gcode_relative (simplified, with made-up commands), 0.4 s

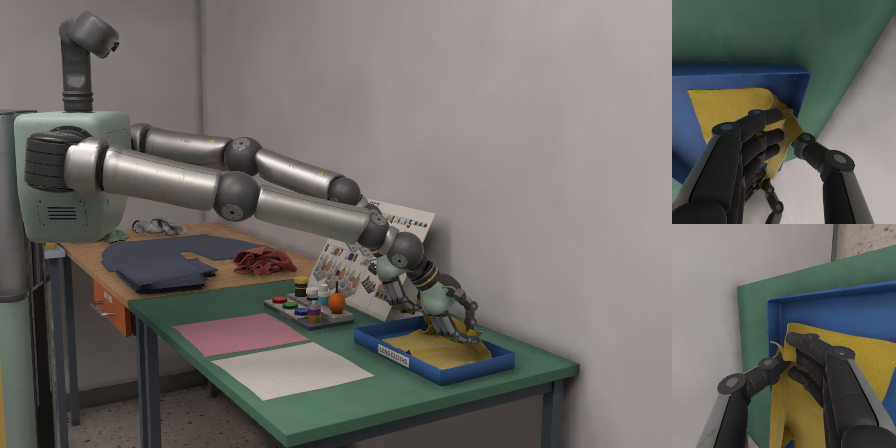R 902 -193 71, 62 11 -77, -67 -44 -60, 0, tips 0 -2 141, 23 11 147, 0 14 149, -23 11 146. L 819 -21 82, 53 -9 -85, 76 50 42, 0, tips 0 10 145, 23 -11 146, 0 -7 142, -23 -11 146. Base. Camera 546 -1745 566, 5 98 -17, 100 -5 0

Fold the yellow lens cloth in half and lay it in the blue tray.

T1 G91 G1 X-11.0 Y-6.2 Z-17.4 A-0.7 B2.4 C0.2 S0.0
T2 G91 G1 X-22.6 Y-13.3 Z-22.4 A0.4 B3.6 C-0.1 S0.0
